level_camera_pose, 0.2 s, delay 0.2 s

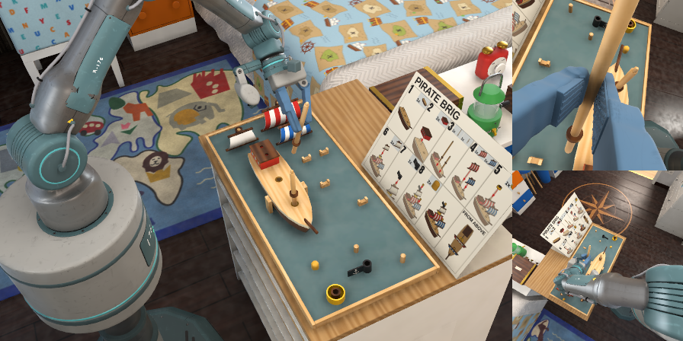R 9 907 1012, 30 67 -68, -91 -1 -41, 10. Base. Camera 1152, -7 72 69, 99 10 0
R502727503530567432409499459010 B500500500

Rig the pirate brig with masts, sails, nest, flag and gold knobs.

R488727502536542417408498460000
